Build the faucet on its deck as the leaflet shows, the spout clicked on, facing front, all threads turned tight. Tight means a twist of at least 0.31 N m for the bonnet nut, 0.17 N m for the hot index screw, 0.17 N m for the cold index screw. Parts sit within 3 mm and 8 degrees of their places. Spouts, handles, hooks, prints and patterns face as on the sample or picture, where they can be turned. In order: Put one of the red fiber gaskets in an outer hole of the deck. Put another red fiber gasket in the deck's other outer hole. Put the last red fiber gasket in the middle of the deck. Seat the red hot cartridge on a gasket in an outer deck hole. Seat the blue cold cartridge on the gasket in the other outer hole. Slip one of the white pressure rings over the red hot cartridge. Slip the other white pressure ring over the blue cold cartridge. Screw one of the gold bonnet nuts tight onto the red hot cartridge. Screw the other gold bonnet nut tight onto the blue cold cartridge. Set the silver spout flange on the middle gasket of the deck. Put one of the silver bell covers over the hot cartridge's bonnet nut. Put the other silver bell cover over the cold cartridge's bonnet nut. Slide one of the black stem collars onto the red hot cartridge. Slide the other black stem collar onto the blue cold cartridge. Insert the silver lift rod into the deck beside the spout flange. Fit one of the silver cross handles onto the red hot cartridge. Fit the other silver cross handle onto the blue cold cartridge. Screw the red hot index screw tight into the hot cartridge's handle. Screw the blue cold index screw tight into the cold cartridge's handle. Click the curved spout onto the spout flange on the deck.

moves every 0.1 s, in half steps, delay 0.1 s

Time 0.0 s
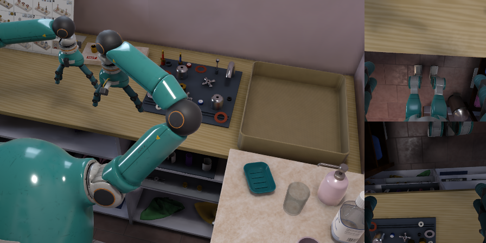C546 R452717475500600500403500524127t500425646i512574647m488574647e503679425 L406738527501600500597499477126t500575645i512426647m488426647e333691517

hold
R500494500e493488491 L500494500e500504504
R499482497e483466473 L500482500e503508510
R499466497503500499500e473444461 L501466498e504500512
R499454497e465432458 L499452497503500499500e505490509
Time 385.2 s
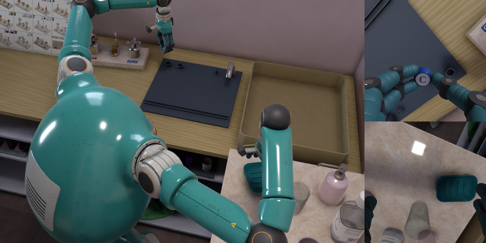C546 R559730418499600500482499598127t500425646i512574647m488574647e549701350 L479748599500600500438500578015t500515645i512483646m488484646e408692578

L416502582500430500500
L416500582500432500500
L419500581502436501500
L420504580501438503500
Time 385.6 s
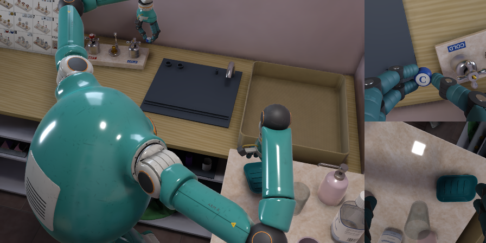C546 R559730418499600500482500598127t500425646i512574647m488574647e549701350 L461748617501600500407501537015t500515645i512483646m488484646e399691576

L427512574499442502500
L437524563500446500500
L460532540502452501500
L482536518502458501500
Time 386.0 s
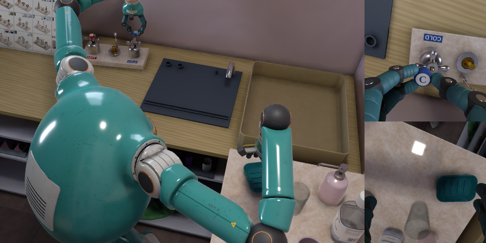C546 R559730418499600500482500598127t500425646i512574647m488574647e549701350 L448753630500600500400500497015t500515645i512483646m488484646e397693576

L496524505500476500500
L500508500500492500500
hold
hold
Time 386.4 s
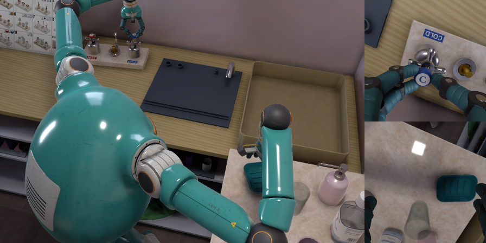C546 R559730418499600500482500598127t500425646i512574647m488574647e549701350 L447756630500600500401500485015t500515645i512483646m488484646e397694576

L494510498
L492518494
L493514495
Lt500489496m500510496
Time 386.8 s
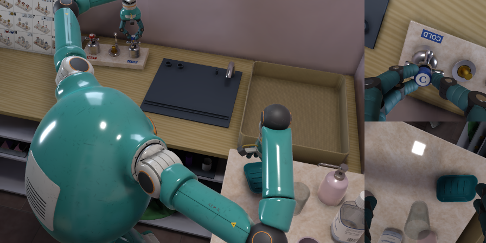C546 R559730418499600500482500598127t500425646i512574647m488574647e549701350 L446758630500600500401500485015t500515645i512483646m488484646e395694576

L500500500
hold
hold
hold
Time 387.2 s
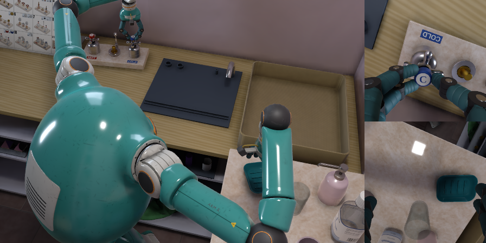C546 R559730418499600500482500598127t500425646i512574647m488574647e549701350 L446758630500600500401500486015t500516645i512483646m488484646e395694576

L500500500
L500504500
L500508500
L500510500
L500508500
L500508500
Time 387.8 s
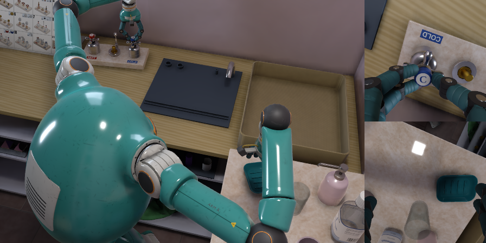C546 R559730418499600500482500598127t500425646i512574647m488574647e549701350 L446760630500600500401500486015t500516645i512483646m488484646e395695576

L500510500
L500510500
L499510497
hold
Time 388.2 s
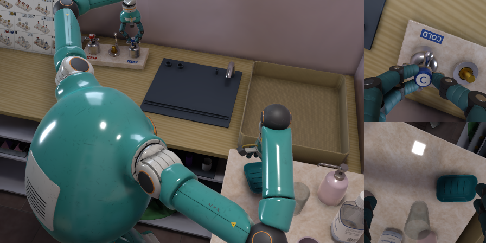C546 R559730418499600500482500598127t500425646i512574647m488574647e549701350 L446761630500600500401500486015t500516645i512484646m488484646e395695576

L500500500
hold
hold
hold
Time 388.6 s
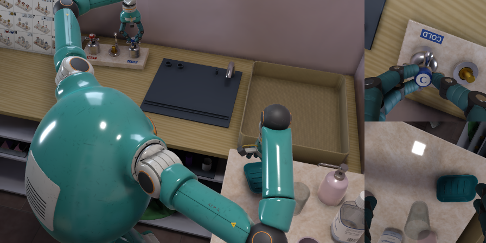C546 R559730418499600500482500598127t500425646i512574647m488574647e549701350 L446761630500600500401500486015t500516645i512484646m488484646e395695576

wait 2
L498502499500532500500
L500502500500568500500
L500502500500594500500
L499502502500608500500
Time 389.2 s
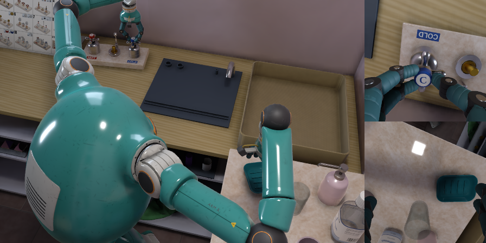C546 R559730418499600500482500598127t500425646i512574647m488574647e549701350 L446761630500600500402500518015t500516645i512484646m488484646e395696576

L499502502500614500500
L500502500500616500500
L502502501500616500500
L502502501500616500500
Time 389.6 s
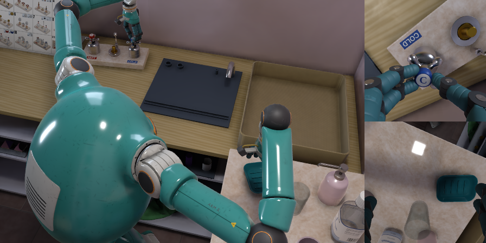C546 R559730418499600500482500598127t500425646i512574647m488574647e549701350 L446761631500600500448500586015t500516645i512484646m488484646e396697576

L500502500501616498500
L500502500501616498500e500496500
L501502498502616501500
L501502498502616501500
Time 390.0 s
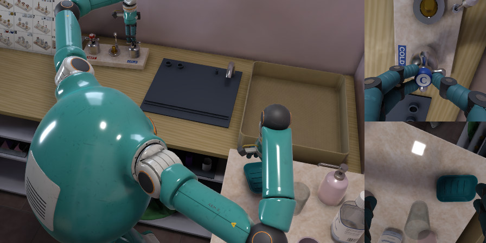C546 R559730418499600500482500598127t500425646i512574647m488574647e549701350 L447761631501600500531500595015t500516645i512484646m488484646e396697576

L501502498500616500500
L501502498500614500500
L501502498500614500500
L501502498500616500500
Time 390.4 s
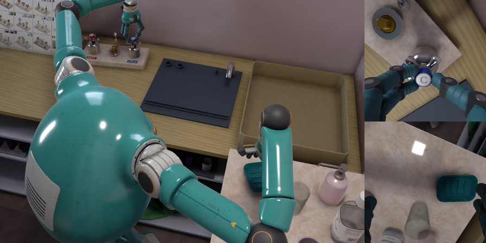C546 R559730418499600500482500598127t500425646i512574647m488574647e549701350 L447761630500600500592500538015t500516645i512484646m488485646e396698577

L499502497501616498500
L499502497501614498500
L499502497500614500500e500496500
L499502497500616500500
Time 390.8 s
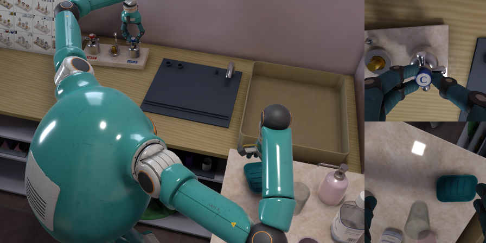C546 R559730418499600500482500598127t500425646i512574647m488574647e549701350 L447761630500600500589500455015t500516645i512484646m488485646e396698576

L498502499501616498500
L498502499501616498500
L498502499503614499500
L498502499502612501500
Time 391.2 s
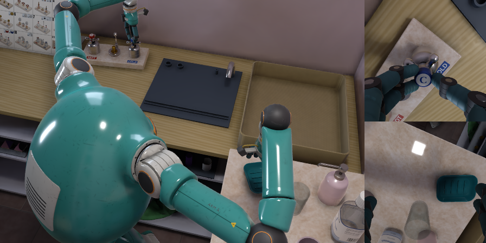C546 R559730418499600500482500598127t500425646i512574647m488574647e549701350 L447761629500600500524500403015t500516645i512484646m488485646e395698576

L498502499500602500500
L498502499500584500500
L500502500500548500500
hold
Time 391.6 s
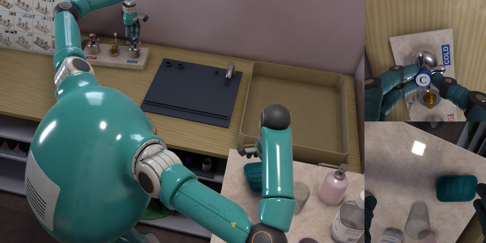C546 R559730418499600500482500598127t500425646i512574647m488574647e549701350 L446761629500600500457500410014t500516645i512484646m488484646e395699576

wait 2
Lt500494498i500505499m500505499
L500500500t500499500i500501500m500501500
L500498500500496500500t500502500i500499500m500499500
L500496500500490500500t500503500i500497500m500497500
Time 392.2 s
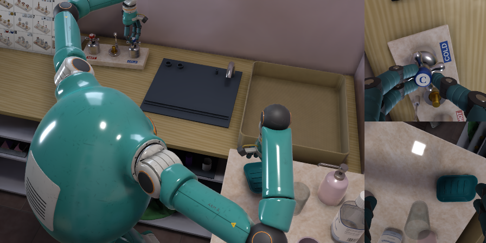C546 R559730418499600500482500598127t500425646i512574647m488574647e549701350 L446761629500600500456500410017t500517646i512482646m488483646e395699576

L502496501500466500500t500504500i500496500m500496500
L502496501500436500500
L502498501500408500500t500503500e501490498
L501500503500390500500t500502500
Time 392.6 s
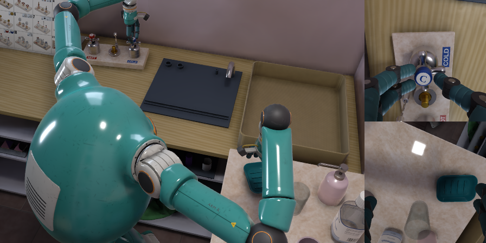C546 R559730418499600500482500598127t500425646i512574647m488574647e549701350 L446760629500600500498500400024t500521646i512479647m488479646e395698576

L501500503500384500500t500502500
L501500503500382500500
L500500504500382500500m500499500
L498500504500382500500
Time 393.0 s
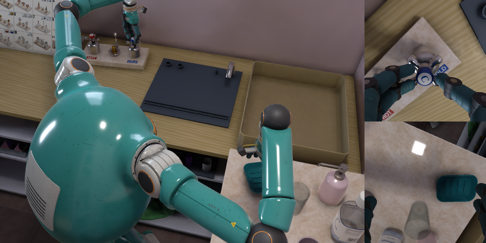C546 R559730418499600500482500598127t500425646i512574647m488574647e549701350 L447760630500600500575500434027t500522646i512478647m488479646e395698576

L499500502498382499500
L499500502498382499500
L499500502499382502500
L498500499499382502500
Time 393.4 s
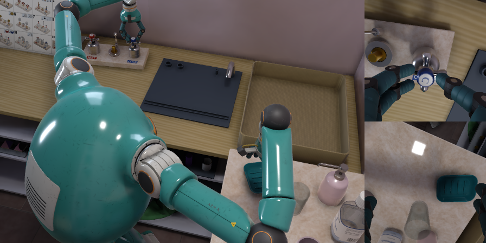C546 R559730418499600500482500598127t500425646i512574647m488574647e549701350 L446760631500600500599500516027t500522646i512478647m488478646e396698576

L498500499500382500500e498490499
L497500501500382500500
L498500499500382500500
L498500499497382501500
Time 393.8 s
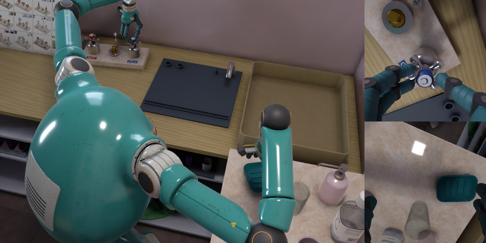C546 R559730418499600500482500598127t500425646i512574647m488574647e549701350 L446760630500600500550499587027t500522646i512478647m488478646e395696576

L498500499497384501500
L499500497500384500500
L499500497500382500500
L499500497499382502500
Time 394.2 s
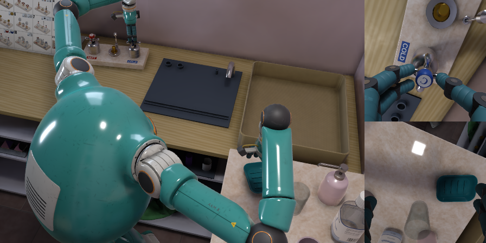C546 R559730418499600500482500598127t500425646i512574647m488574647e549701350 L446760630501600500466500594027t500522646i512478647m488478646e395696576

L501500498499382502500
L503500497500382500500e500494500
L503500497498382499500
L503500499498384499500
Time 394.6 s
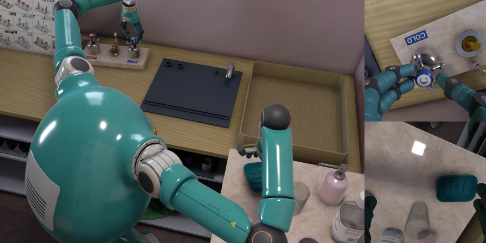C546 R559730418499600500482500598127t500425646i512574647m488574647e549701350 L446760630500600500410500543027t500522646i512478647m488478646e395696576

L503504499500396500500
L503504499500416500500
L500502500500450500500
hold
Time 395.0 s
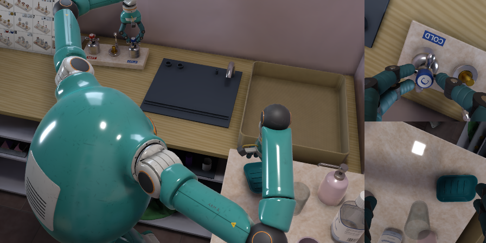C546 R559730418499600500482500598127t500425646i512574647m488574647e549701350 L447761629501600500404501473027t500522646i512478647m488478646e395696576

hold
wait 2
Lt500495500i500504500m500504500
Li500505500m500505500
Lt500495500i500505500
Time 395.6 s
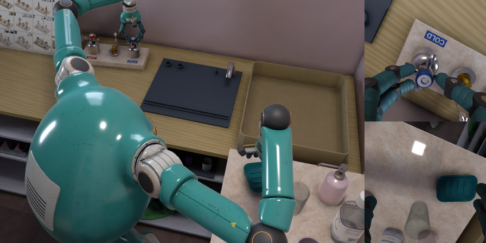C546 R559730418499600500482500598127t500425646i512574647m488574647e549701350 L446761629501600500404501473024t500520646i512480647m488480646e395696576

Lt500494500i500505500m500505500
Lt500500499i500505500m500501500
Lt500500499i500505500m500500499
Lt500498499i500501500m500501500
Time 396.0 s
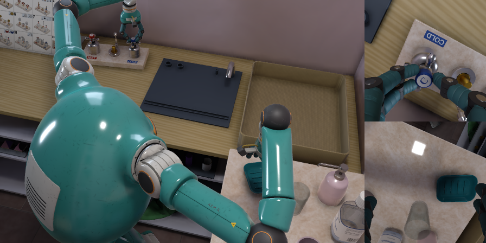C546 R559730418499600500482500598127t500425646i512574647m488574647e549701350 L446761629501600500404501473018t500519646i512486647m488482647e395696576

L499502502t500492498i500502499m500505499
Lt500488496i500505497m500508498
L500500500t500488496i500506497
L500500500500506500500t500488496i500507497m500509497
L499500502500534500500t500490496i500506498m500508497
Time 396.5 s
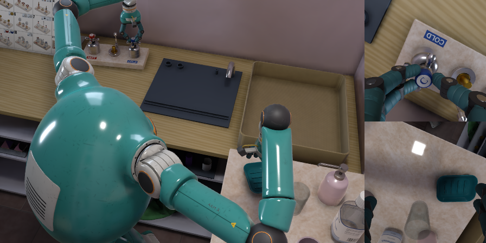C546 R559730418499600500482500598127t500425646i512574647m488574647e549701350 L446761629500600500404501473015t500516645i512486646m488483647e395696576

L499500502500566500500t500490497
L499500502500594500500e504498502
L499500502500610500500
L499500502500616500500
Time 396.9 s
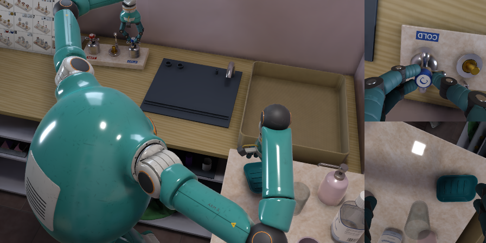C546 R559730418499600500482500598127t500425646i512574647m488574647e549701350 L446761630500600500404500527015t500516646i512486646m488483647e395696576

L499500502501618498500t500488495i500508497m500510497
L499500502501620498500t500487494i500509496m500511496
L499500502502618501500i500509497
L502500501502618501500t500487495
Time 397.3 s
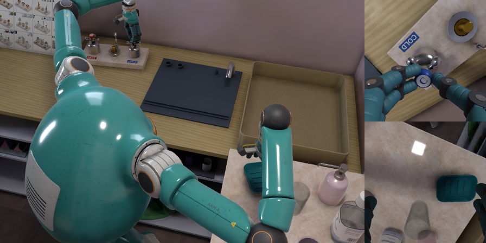C546 R559730418499600500482500598127t500425646i512574647m488574647e549701350 L446761630501600500460500592014t500516645i512486646m488483647e395697576

L502500501500618500500m500512496e503494499
L502500501500618500500
L502500501500618500500
L500502500501620498500
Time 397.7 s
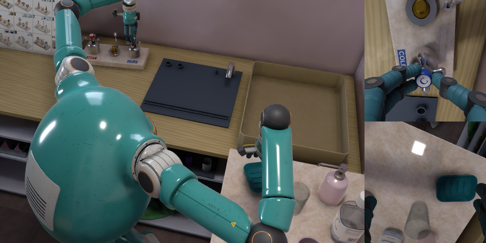C546 R559730418499600500482500598127t500425646i512574647m488574647e549701350 L446761631500600500545500589014t500516645i512487646m488483647e396697576

L500500500501620498500
L500500500500618500500
L500502500502618501500
L501500498502618501500
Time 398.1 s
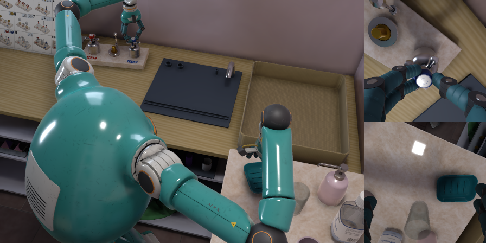C546 R559730418499600500482500598127t500425646i512574647m488574647e549701350 L447761631500600500598500522014t500516646i512487646m488483647e396698577

L501500498500618500500
L500502500500618500500
L498500499501618498500
L499500497501618498500
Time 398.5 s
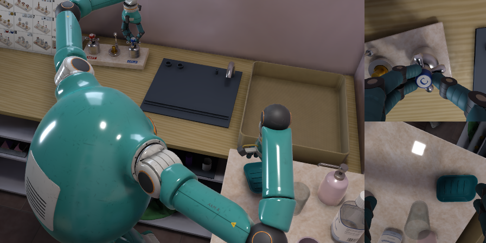C546 R559730418499600500482500598127t500425646i512574647m488574647e549701350 L447761630500600500579500439014t500516646i512487646m488483647e396699577

L498500499500618500500e497494497
L498502499502618501500
L498500499503616499500
L498500499501604498500
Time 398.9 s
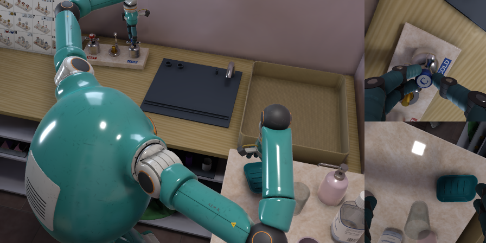C546 R559730418499600500482500598127t500425646i512574647m488574647e549701350 L447761630500600500503500400014t500516646i512487646m488483647e395698576

L497502501500586500500
L499502502500550500500
L499500502
L499500502500502500500
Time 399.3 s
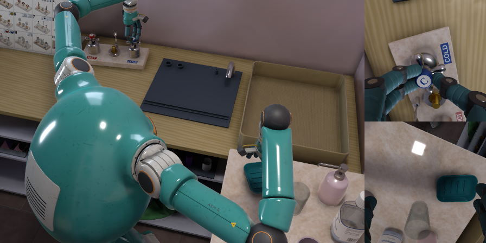C546 R559730418499600500482500598127t500425646i512574647m488574647e549701350 L447761629500600500454500411014t500516646i512487646m488483647e395698576

hold
Lt500490496i500505498m500509497
Lt500497499i500502499m500503499
L499500502500496500500t500501500i500499500m500499500
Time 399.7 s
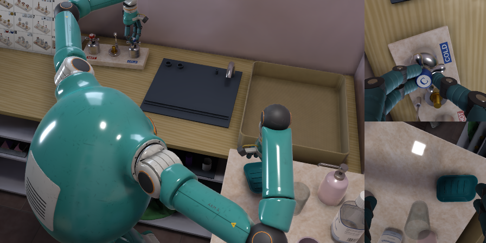C546 R559730418499600500482500598127t500425646i512574647m488574647e549701350 L447761629500600500453500412014t500517646i512487646m488483647e395698576

L499498502t500502500i500498500m500498500
L499496502500492500500t500503500i500496500m500497500
L500498500500468500500t500504500i500495500m500496500
L500498500500440500500t500504499i500493500
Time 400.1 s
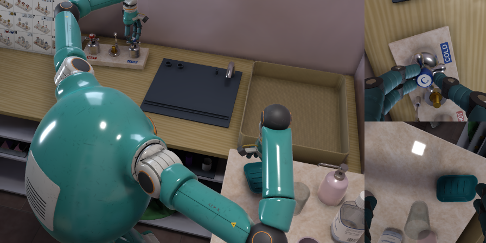C546 R559730418499600500482500598127t500425646i512574647m488574647e549701350 L447760630500600500459500409020t500520646i512484646m488481647e395698576

L502500501500416500500m500498500
L501500503500398500500t500501500
L501500503499392502500
L501500503499392502500e504494500
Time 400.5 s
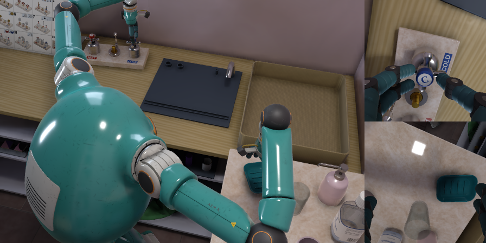C546 R559730418499600500482500598127t500425646i512574647m488574647e549701350 L447760630500600500523500403028t500523645i512478646m488478647e396698577

L502500501500390500500
L499498502500390500500
L499500502500390500500
L499502502500390500500
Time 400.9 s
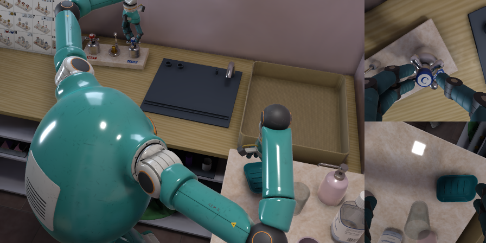C546 R559730418499600500482500598127t500425646i512574647m488574647e549701350 L447760630500600500587500450028t500523646i512478646m488478647e396698577

L499500502500392500500
L497500501498392499500
L497500501498390499500
L497500501499390502500
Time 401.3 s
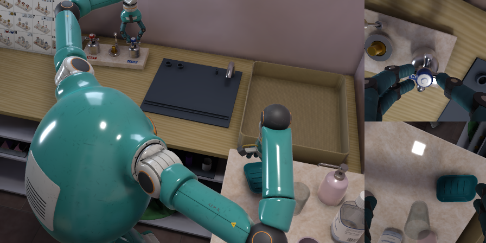C546 R559730418499600500482500598127t500425646i512574647m488574647e549701350 L447760631501600500596499529028t500523646i512478646m488478647e396698576

L498500499499390502500e499490497
L498500499500390500500
L498498499500392500500
L499502497497392501500
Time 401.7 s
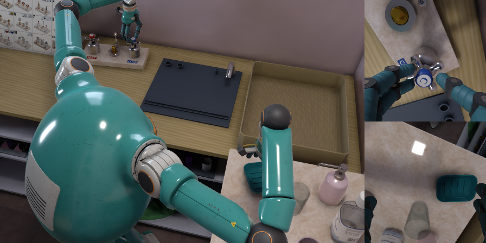C546 R559730418499600500482500598127t500425646i512574647m488574647e549701350 L446760631501600500544499590028t500523646i512478646m488478647e396696576

L499500497497390501500
L498500499500390500500
L498500499500390500500
L501500498500390500500
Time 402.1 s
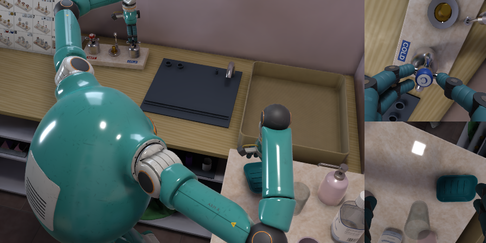C546 R559730418499600500482500598127t500425646i512574647m488574647e549701350 L446760630500600500465500594028t500523646i512478646m488478647e395696576

L501500498499390502500
L501500498499392502500
L501500498498392499500
L501500498500392500500e500494500
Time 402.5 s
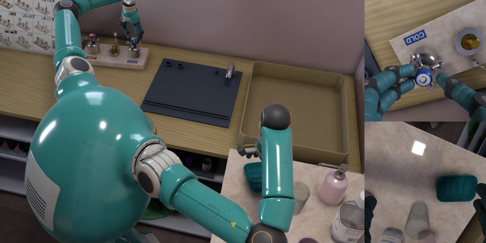C546 R559730418499600500482500598127t500425646i512574647m488574647e549701350 L446760630500600500408500538028t500523646i512478646m488478647e395696576

L501502498500404500500
L503502499500422500500
L502502501500454500500
L502502501500484500500
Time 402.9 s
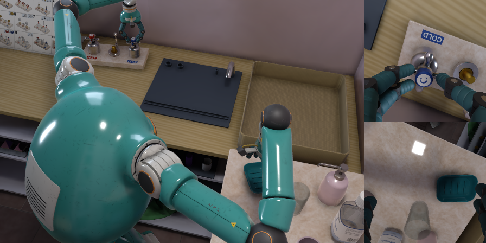C546 R559730418499600500482500598127t500425646i512574647m488574647e549701350 L446761630500600500403500475028t500523646i512478646m488478647e395696576

hold
hold
hold
L499500497t500495500i500503501m500505500
Lt500494500i500504501
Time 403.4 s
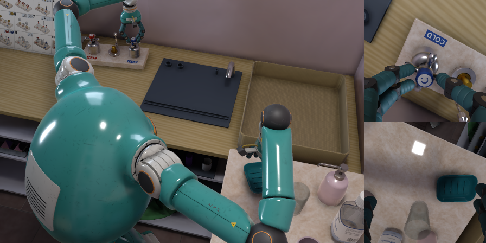C546 R559730418499600500482500598127t500425646i512574647m488574647e549701350 L446761630500600500404500472026t500522646i512478646m488479647e395696576

Lt500494500i500505500m500505500
Lt500494500i500506500m500506500
Lt500499500i500506500m500501500
Lt500500499i500506500
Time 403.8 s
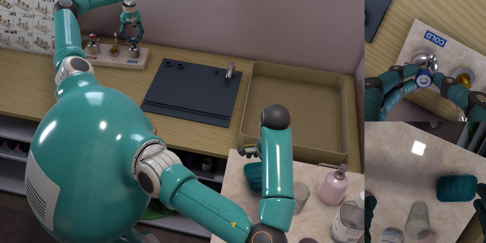C546 R559730418499600500482500598127t500425646i512574647m488574647e549701350 L446761629500600500404500472017t500518647i512484647m488482648e395696576

Li500503500
Lt500487495i500507497m500511496
Lt500478491i500513494m500517494
Lt500477490i500514493m500517493
L500500500500504500500t500479491
L499498502500534500500m500518493
